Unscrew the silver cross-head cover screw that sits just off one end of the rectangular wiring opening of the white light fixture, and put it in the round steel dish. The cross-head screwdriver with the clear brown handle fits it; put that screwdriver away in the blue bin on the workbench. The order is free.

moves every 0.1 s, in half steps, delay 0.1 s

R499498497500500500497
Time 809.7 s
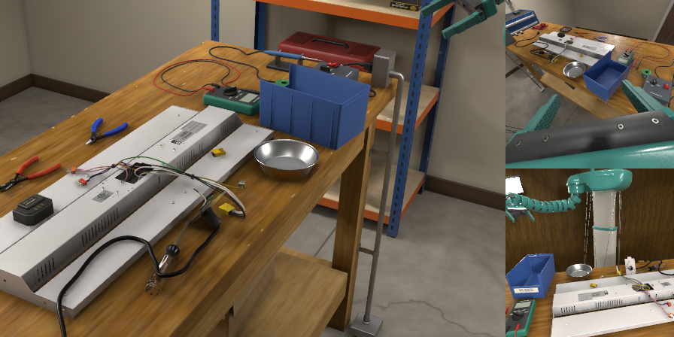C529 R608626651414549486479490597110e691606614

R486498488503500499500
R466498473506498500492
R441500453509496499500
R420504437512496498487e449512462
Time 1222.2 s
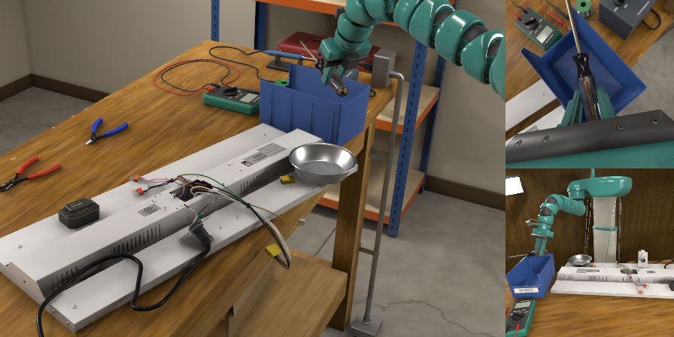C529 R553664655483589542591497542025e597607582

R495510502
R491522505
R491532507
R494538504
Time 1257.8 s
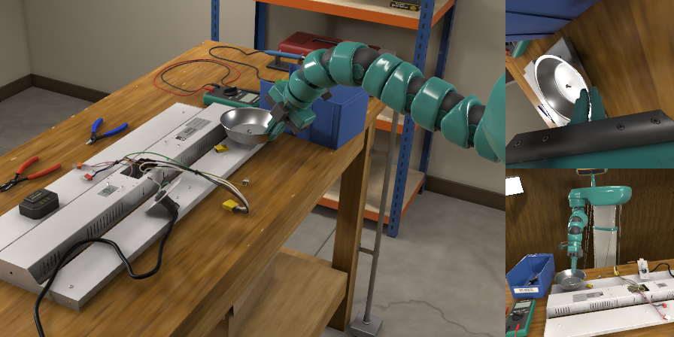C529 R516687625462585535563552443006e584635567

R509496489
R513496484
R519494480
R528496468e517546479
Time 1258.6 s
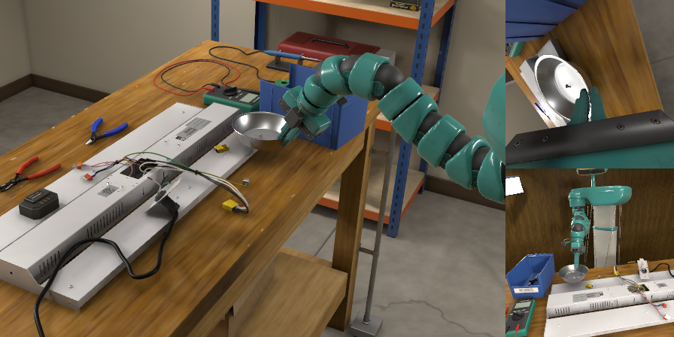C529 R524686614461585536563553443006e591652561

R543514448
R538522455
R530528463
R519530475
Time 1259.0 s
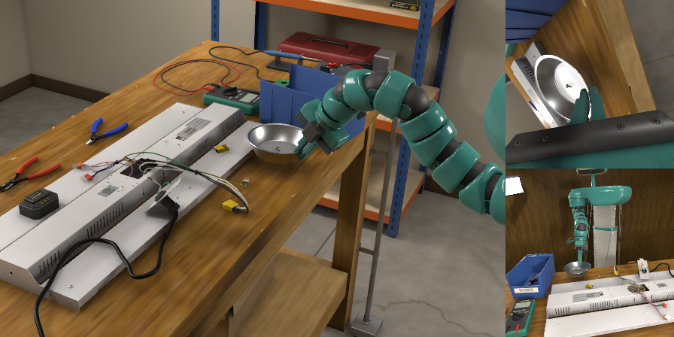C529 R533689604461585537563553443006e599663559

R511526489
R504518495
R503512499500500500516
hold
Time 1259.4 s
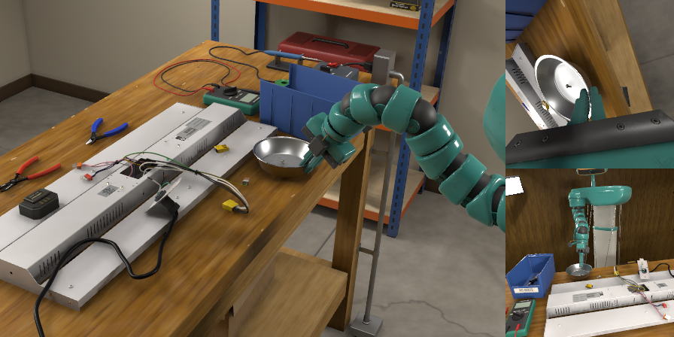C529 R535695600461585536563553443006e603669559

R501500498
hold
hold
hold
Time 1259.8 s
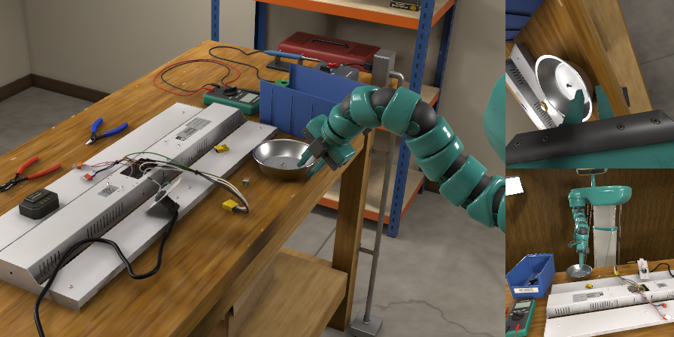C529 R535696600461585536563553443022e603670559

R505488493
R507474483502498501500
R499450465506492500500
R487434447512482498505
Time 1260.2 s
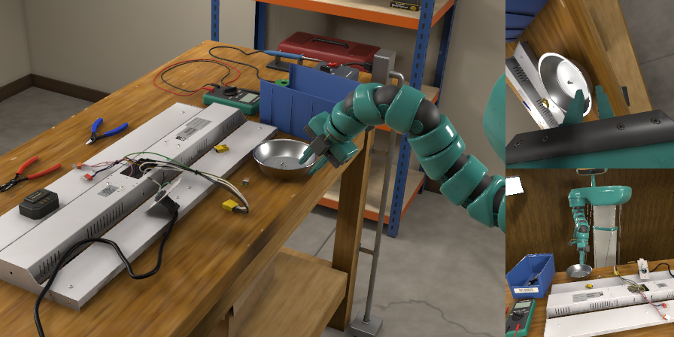C529 R536692598461584536563554444022e603669558

R465432436521468496500
R449442434530456495516
R440456435536450495500
R436464435539450494514
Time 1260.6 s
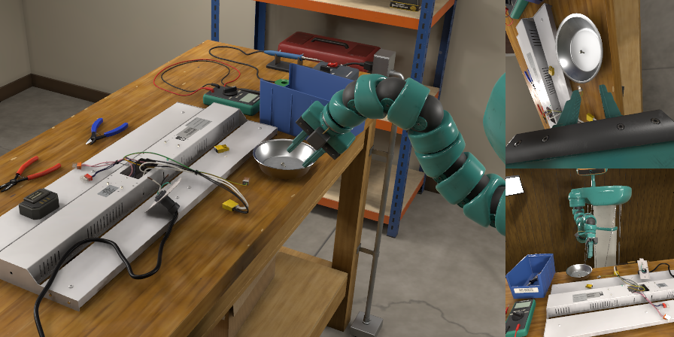C529 R528679586453579539576559472038e599664551

R435468437539452494500
R435472437542454493509
R434478439543454494500
R434482439543456494510
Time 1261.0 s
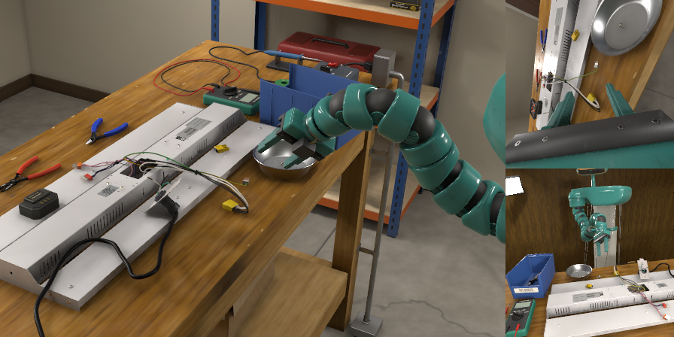C529 R514673573443570543581556517057e594662540

R434484439546458493500
R434488439548460493509
R435492441548460493500
R435492441551462492500
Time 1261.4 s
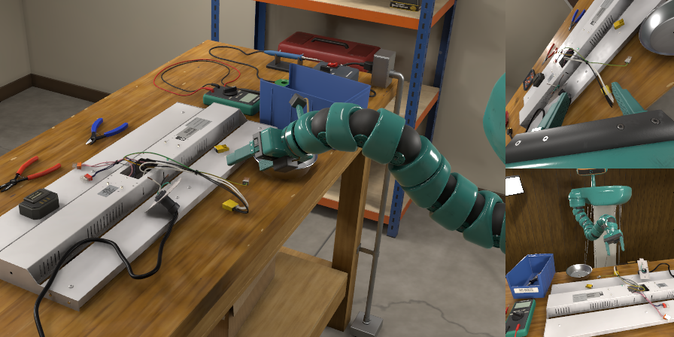C529 R499671561433559545573538557076e588663527

R434498443551464492500
R433502443552466493500
R434512450553468491500
R434516456553472491500
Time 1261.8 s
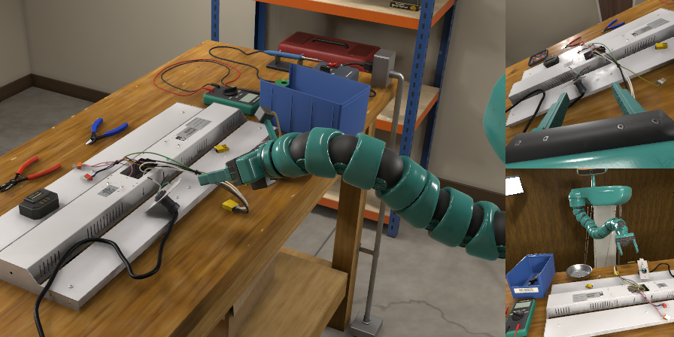C529 R485671549425547546556507583076e583665514

R438520473542478493500
R445524486527484496500
R469516496515492500500
R491504501
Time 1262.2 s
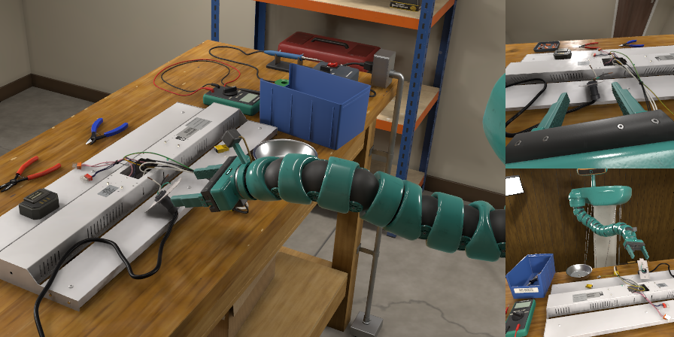C529 R472676544421539547543481588076e577663504

R502502501
hold
hold
hold
hold
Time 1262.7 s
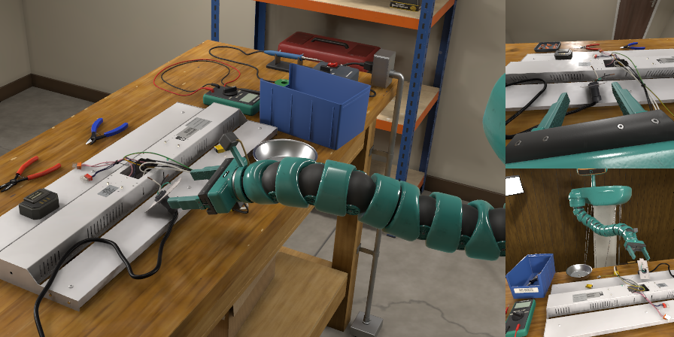C529 R472676544420538547542480588076e577663504

R504498501e503496499
R506498502
hold
hold
hold
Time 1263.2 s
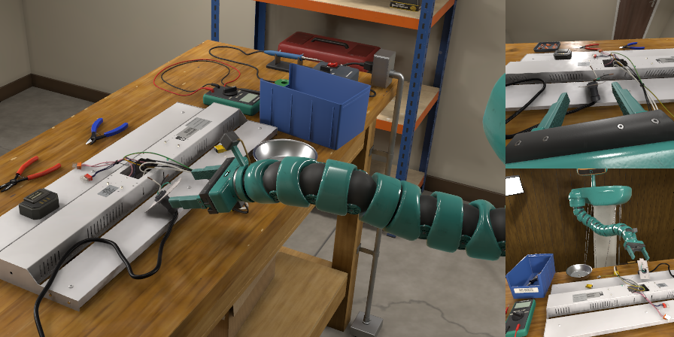C529 R472676545420538547543480588076e577662504

R492504510496498499500
R481512520494498498500
R472514526
R469514522496500500500
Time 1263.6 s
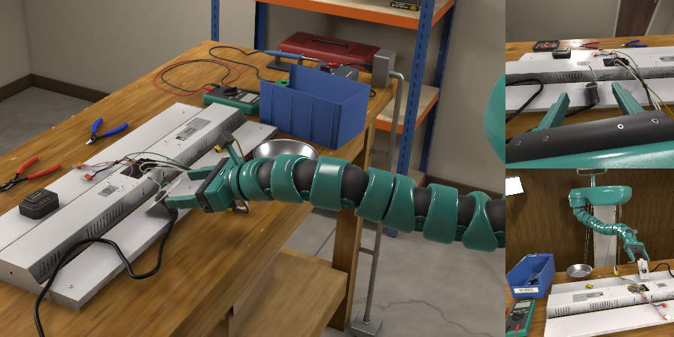C529 R469678548420540545542482589076e575659505

R472512515
R478506513500498500500
R484506508
R489500506
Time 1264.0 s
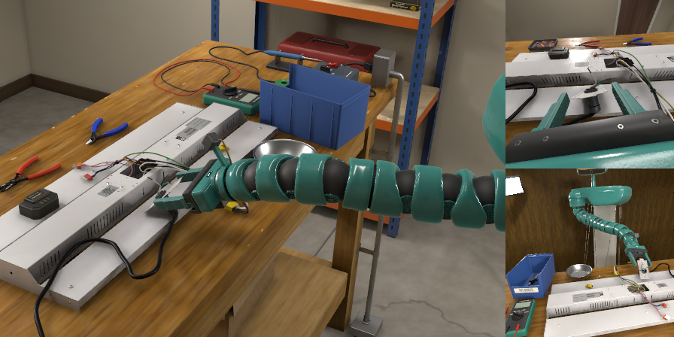C529 R463682551420541545541483589076e570653509

R495496502
hold
hold
R503498499500500500495
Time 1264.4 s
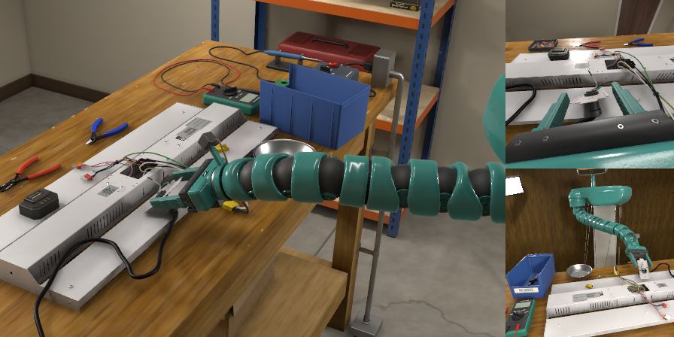C529 R462682552420540544541483590076e568652512

hold
hold
R503498499500500500495
hold
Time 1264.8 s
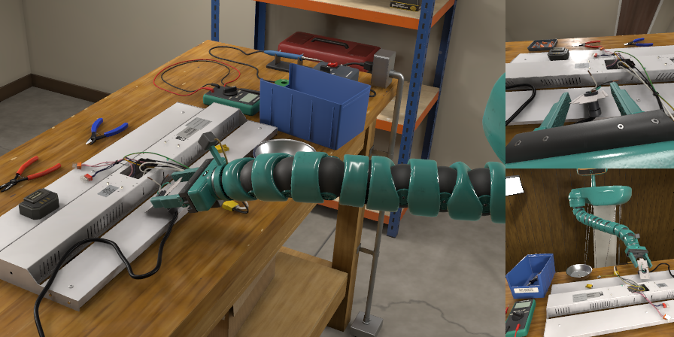C529 R462682552420540544541483590066e568652512

R503498499500500500495
hold
R503498499500500500495
hold
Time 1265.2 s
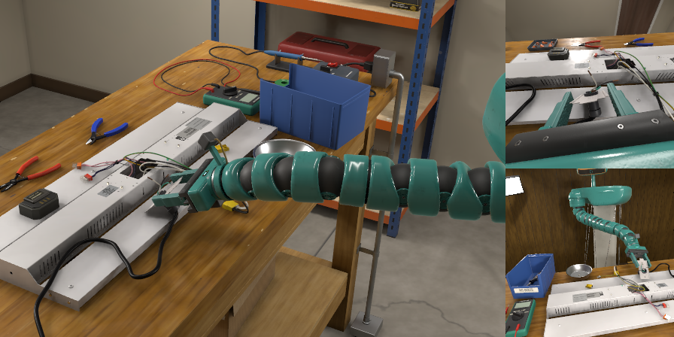C529 R462682552420541544541483590056e568652512

R503496499499500502495
hold
R503498499500500500495
R503496499
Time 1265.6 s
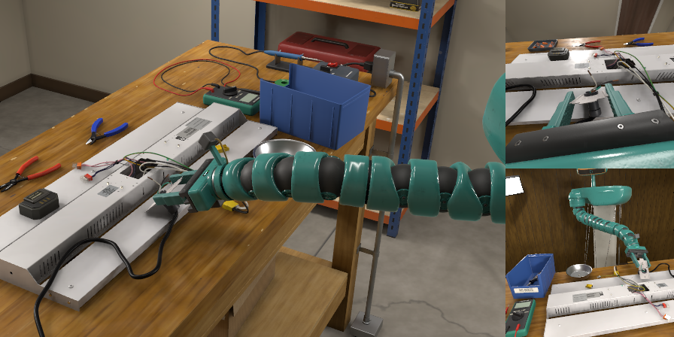C529 R462682552420540544541483590055e568652512

R505490498e500492494
R506486496e501478487
R507482494e500468485
R509482495e503470488
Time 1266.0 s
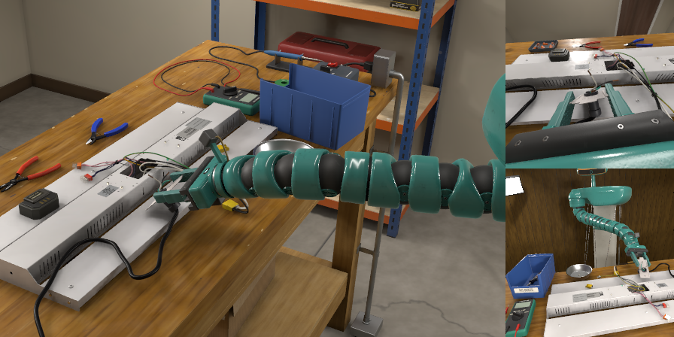C529 R463680552420541544541483590054e568650511

R506482496e499482491
Re498494495
hold
hold
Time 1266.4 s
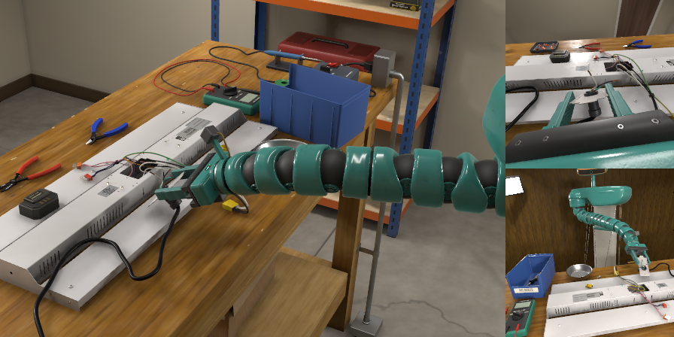C529 R463678551420541544541483590054e569646509

hold
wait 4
R510496497
R516494498
R524494495500502500500
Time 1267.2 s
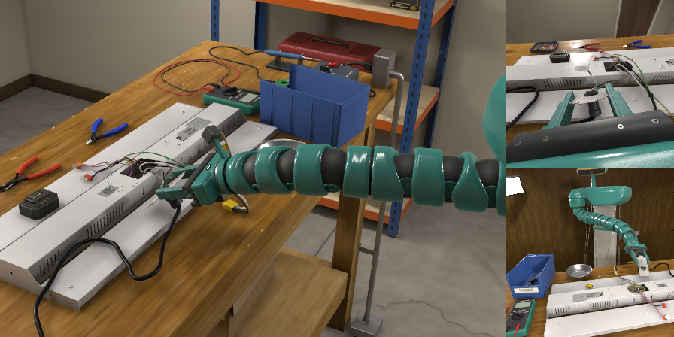C529 R464678551420541544541483590054e569645508

R532494496497504501500
R545492495495506502500
R559494494491510501500
R565504494483518500500
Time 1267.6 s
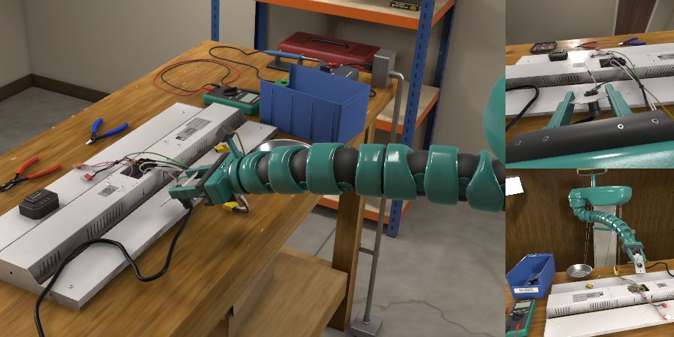C529 R471677550421541545544486589054e573641504

R562514497478522500500
R546524499483520500500
R530534499487516499500
R517536500492508499500
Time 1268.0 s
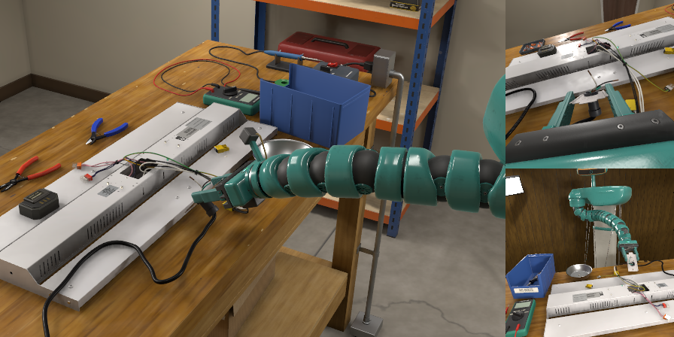C529 R482681550427547550555497583054e580640498

R506528500
R503518499
R503512499500500500524
hold
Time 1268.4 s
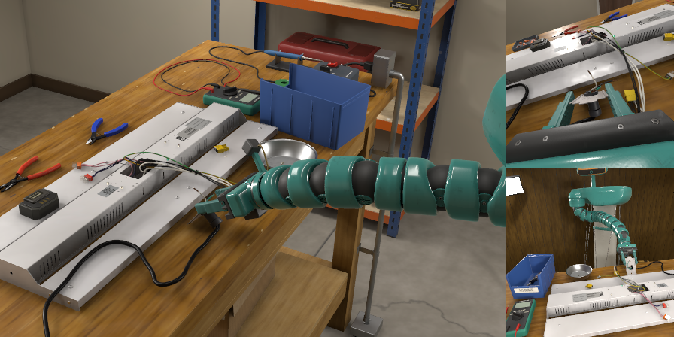C529 R484687550428549550557499582054e581644498

hold
hold
hold
hold
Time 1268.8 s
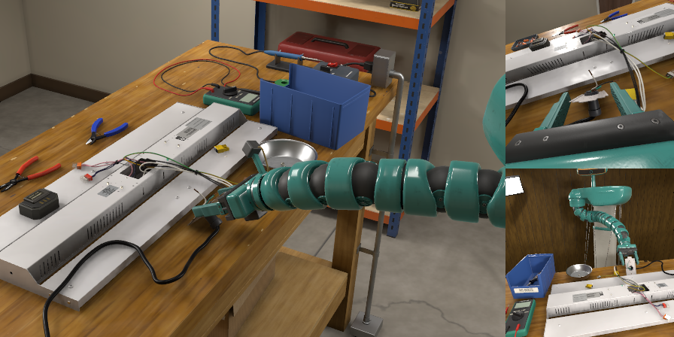C529 R484687550428549550557500582078e581645498

hold
hold
R509494495
R515488491
R515486489
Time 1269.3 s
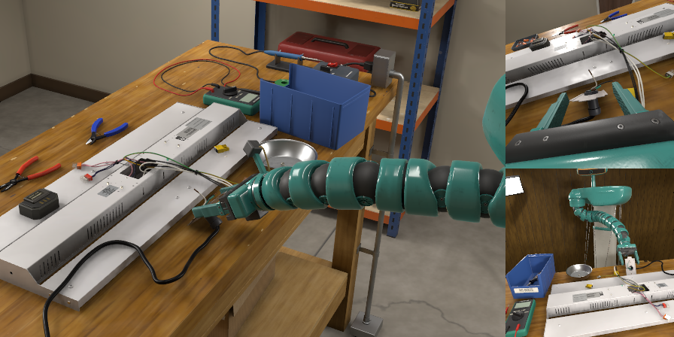C529 R484687549428549550557500582078e581644497

R514490493
R509492493
R509492495
R516490515500506500500
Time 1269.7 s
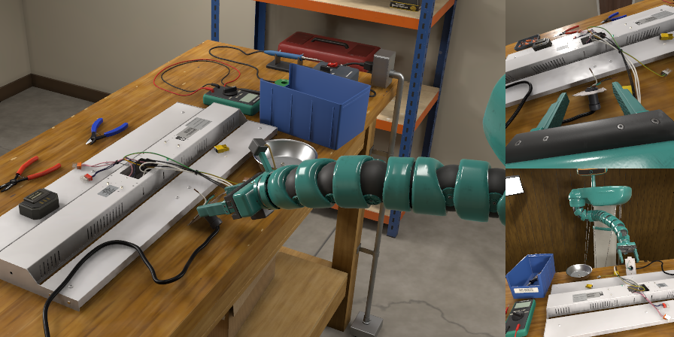C529 R487685548428549550557499582078e583643495

R520488532501512503500
R516486524
R506488491499500502500
R499492461500490500500e519562490
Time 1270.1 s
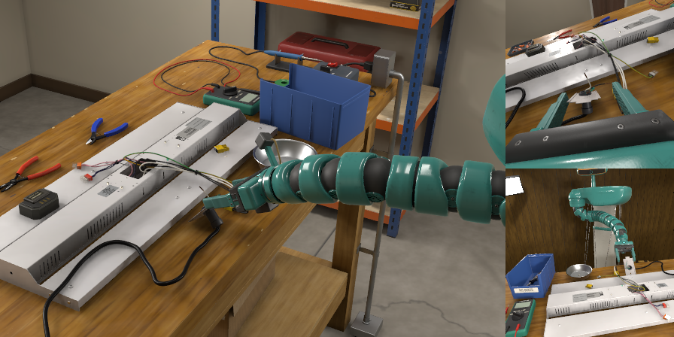C529 R490683552431548554561500579078e585643495

R502494464e526622521
R502496468e528616533
R504502458e523594533
R506504453e520568530
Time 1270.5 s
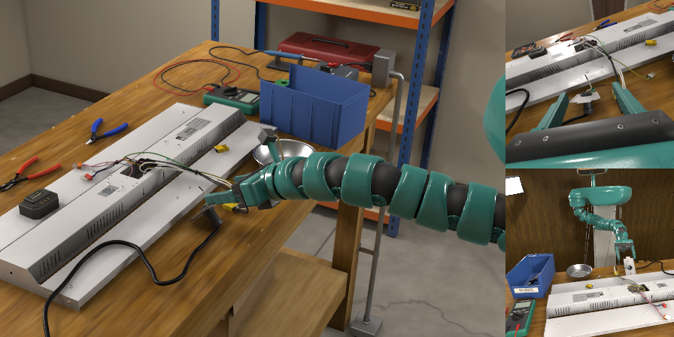C529 R490680550430547553561500580078e587653496

R515492463497492497500e523540535
R527470476e521522543
R535458477496498499500e517512550
R535450477491496496500e513494553
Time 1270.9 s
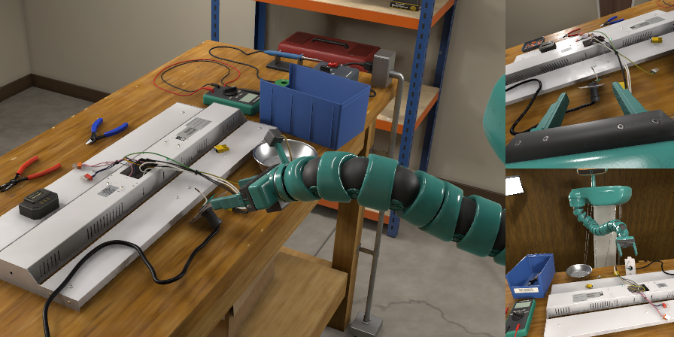C529 R494677542428549549557500582078e592663504

R532442479481492493500e501472556
R528430479476488490500e486456555
R523418481472486489500e476442549
R516410487474486490500
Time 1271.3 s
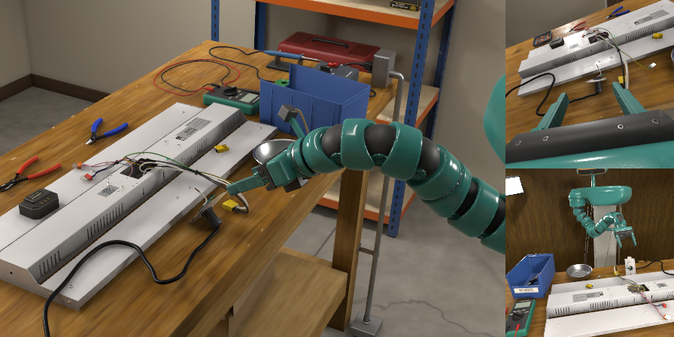C529 R500665537428559537551508586078e593659515

R509422493480490492500
R504444495487494495500
R502470501
R502488501
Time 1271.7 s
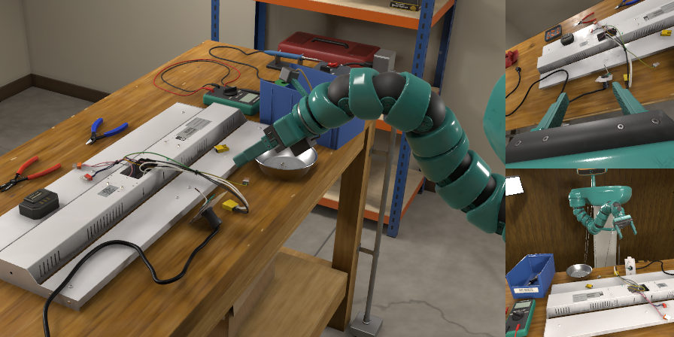C529 R502652535429567524546516588078e589646518

hold
hold
hold
hold
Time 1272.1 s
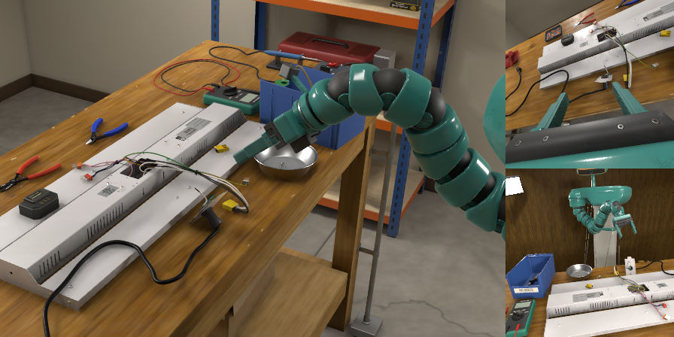C529 R502651535430567524546516587078e588645518

R501498498
hold
hold
hold
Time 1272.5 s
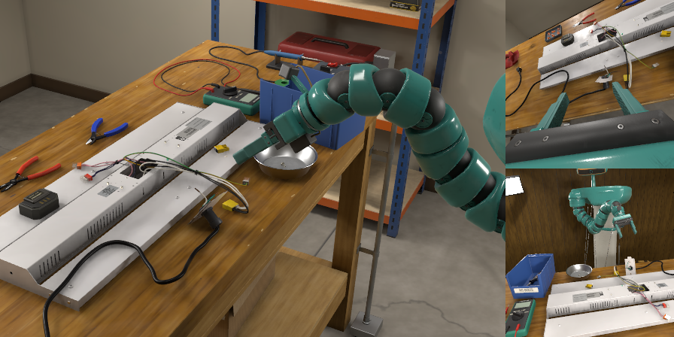C529 R502651535430567524546516587078e588645518

hold
hold
hold
hold
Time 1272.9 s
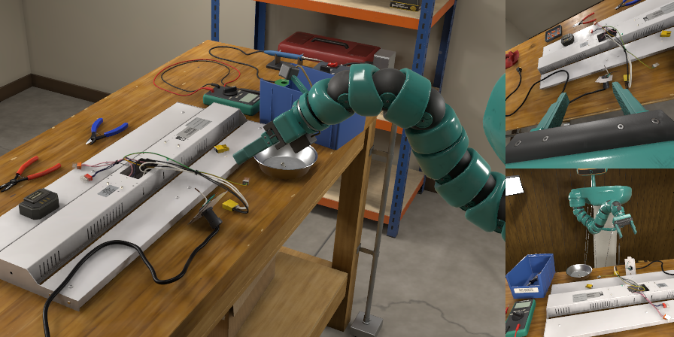C529 R502651535430567524546516587078e588645518

done
